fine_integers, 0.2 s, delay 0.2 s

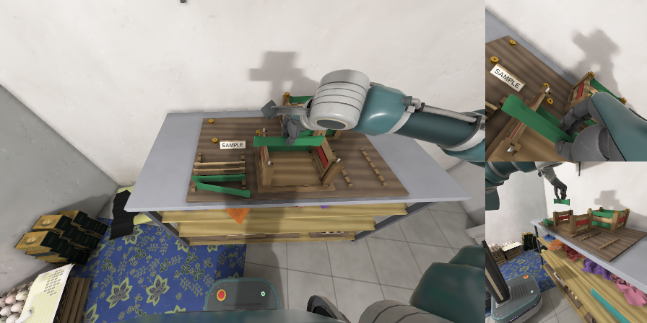R 476 -165 1030, 7 1 -100, 100 0 7, 3, tips 15 37 124, 23 55 125, 7 55 125, -10 42 56, -22 41 51. Base. Camera 129 -29 1358, 63 0 -77, -2 -100 -2
47642,-16501,102961,21885,21890,811,322,1520,3722,12397,2340,5541,12523,701,5546,12509,-963,4207,5630,-2182,4148,5146,0,0,0

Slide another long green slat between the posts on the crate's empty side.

45137,-22442,100041,21845,21839,740,0,1711,5055,11890,2187,4779,12234,595,4944,12190,-971,4224,5610,-2134,4110,5180,1,6,-1
